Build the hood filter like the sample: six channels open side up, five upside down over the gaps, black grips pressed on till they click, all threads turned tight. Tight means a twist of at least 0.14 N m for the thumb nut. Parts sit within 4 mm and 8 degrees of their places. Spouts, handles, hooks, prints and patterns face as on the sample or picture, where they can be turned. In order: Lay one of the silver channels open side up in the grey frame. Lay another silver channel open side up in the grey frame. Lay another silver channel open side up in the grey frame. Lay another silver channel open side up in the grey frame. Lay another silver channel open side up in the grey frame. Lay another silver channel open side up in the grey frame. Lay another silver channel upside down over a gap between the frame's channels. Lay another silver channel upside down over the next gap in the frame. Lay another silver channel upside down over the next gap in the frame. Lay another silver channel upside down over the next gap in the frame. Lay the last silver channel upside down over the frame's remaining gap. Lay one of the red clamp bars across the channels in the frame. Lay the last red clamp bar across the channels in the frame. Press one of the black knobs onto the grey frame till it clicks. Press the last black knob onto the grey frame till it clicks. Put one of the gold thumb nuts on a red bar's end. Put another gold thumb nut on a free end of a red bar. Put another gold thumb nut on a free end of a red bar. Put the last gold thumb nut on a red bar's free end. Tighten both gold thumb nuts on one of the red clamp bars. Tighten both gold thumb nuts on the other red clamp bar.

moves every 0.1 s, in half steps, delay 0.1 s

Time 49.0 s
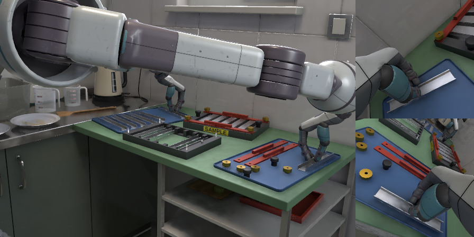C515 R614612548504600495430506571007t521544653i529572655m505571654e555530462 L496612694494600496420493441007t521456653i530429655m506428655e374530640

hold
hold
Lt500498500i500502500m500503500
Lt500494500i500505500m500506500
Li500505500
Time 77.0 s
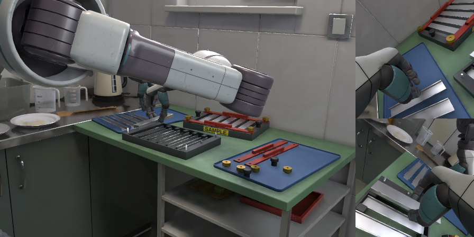C515 R479600609498600503422496562025t521536652i530580654m506581654e544546489 L466602657495600496425493434006t521455653i530428654m506429654e335524638

R500514500
hold
hold
hold
R499504498503500503500 L500516500
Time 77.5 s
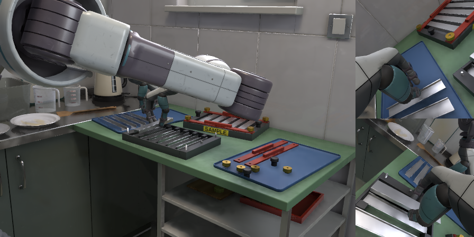C515 R479603609498600503422497562025t521536652i530580655m506581654e544548489 L466604657495600496425494434006t521455653i530428654m506429654e335525638

R499510496506502507500 L500530500
R498514494505502505500 L499538498
R499514498 L501530498
R499510498 L501522498
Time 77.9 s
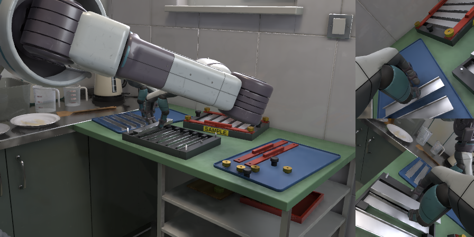C515 R479604608495600506423493563025t521536652i530580654m506581654e544551486 L466608657495600496425493434006t521455653i530428654m506429654e336527638

R497510497 L500516500501498502500
R498512499497500503500 L500508500
R500518500493500506500
R502520501
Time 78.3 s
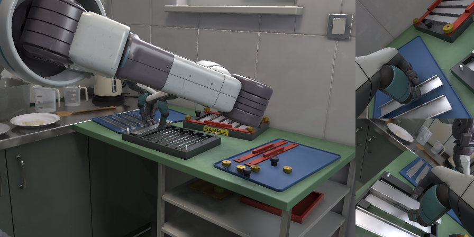C515 R479606608495600506423492563025t521536652i530580654m506581654e543552486 L466612657494600496426493433006t521455653i530428654m506429654e337529638

R502516501
hold
R500504500498500501500
hold
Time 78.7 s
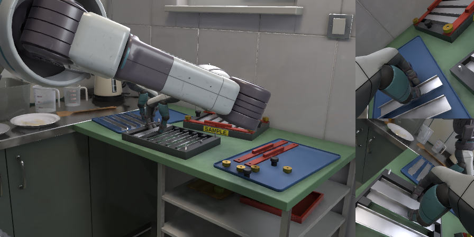C515 R479609608493600503423492563025t521536652i530580654m506581654e542554486 L466612657494600496426493433006t521455653i530428654m506429654e337529638

hold
Rt500507499i500495499m500498500 Lt500499500i500501500m500502500
Rt500502500i500498500m500499500 Lt500496500i500504500m500505500
Rt500499500i500501500m500501500
